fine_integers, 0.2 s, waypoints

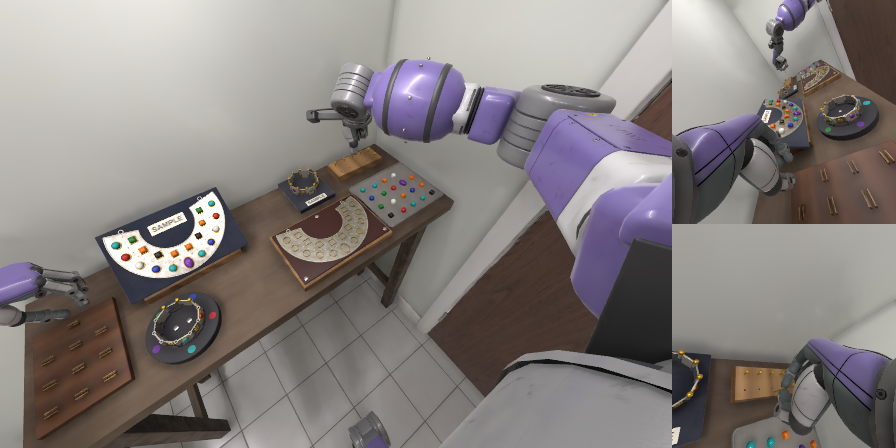R 590 -395 101, -8 -12 -99, 81 -59 1, 0, tips 18 36 106, 19 53 107, 7 44 66, -10 42 58. L 538 245 74, 7 -19 -98, -31 93 -20, 16, tips 15 -31 124, 24 -61 125, 6 -62 125, -10 -40 66. Base. Head -34 52. Camera 148 -42 507, 51 -34 -79, -56 -83 0
59043,-39465,10127,27302,13916,-1867,0,1769,3563,10569,1939,5303,10736,667,4429,6552,-973,4183,5831,53815,24471,7421,-5028,30504,-3059,1552,1470,-3129,12400,2385,-6130,12550,611,-6231,12539,-993,-4004,6568,0,0,0,-5899,9034

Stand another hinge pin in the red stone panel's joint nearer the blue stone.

56698,-32359,10327,26961,14654,-1905,23,1750,3802,10427,1989,5094,10634,668,4455,6541,-971,4199,5804,53834,24454,7402,-5030,30505,-3054,1563,1462,-3140,12399,2384,-6200,12552,609,-6220,12536,-995,-4003,6578,4,-3,0,-5895,9028
